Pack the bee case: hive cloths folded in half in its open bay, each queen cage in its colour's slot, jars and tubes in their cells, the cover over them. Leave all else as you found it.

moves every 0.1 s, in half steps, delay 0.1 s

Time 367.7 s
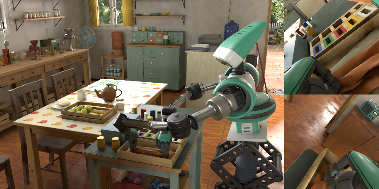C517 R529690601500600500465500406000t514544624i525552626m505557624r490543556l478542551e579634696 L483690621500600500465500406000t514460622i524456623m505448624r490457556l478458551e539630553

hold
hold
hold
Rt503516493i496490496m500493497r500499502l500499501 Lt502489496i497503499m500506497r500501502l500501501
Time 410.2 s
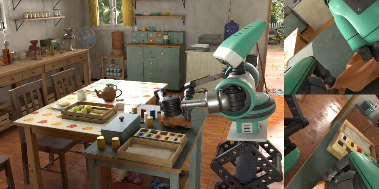C517 R570681690500600500465500406000t514537625i525548625m504549626r489543556l478542551e646620754 L536680703500600500465500406000t513466626i522451625m506450627r490457556l478458551e535624597

R486516458 L484516459499500498500
R484512459 L485514460
R485508460 L485508460
R486506462 L485506460
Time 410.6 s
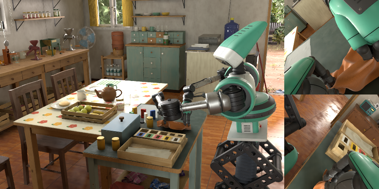C517 R567684681500600500465500406000t514537625i525548625m504549626r489543556l478542551e639624753 L533684694500600500465500406000t513466626i522451625m506450627r490457556l478458551e534626589

R486504462 L486502462e494494465
R488502466 L490502465
R494500478 L492500479
hold
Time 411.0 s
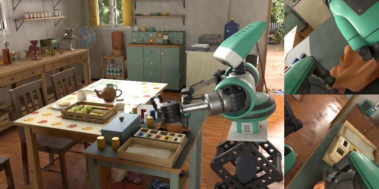C517 R564685674500600500465500406000t514537625i525548625m504549626r489543556l478542551e633626751 L530685687500600500465500406000t513466626i522451625m506450627r490457556l478458551e533625583

hold
hold
R500500500
hold
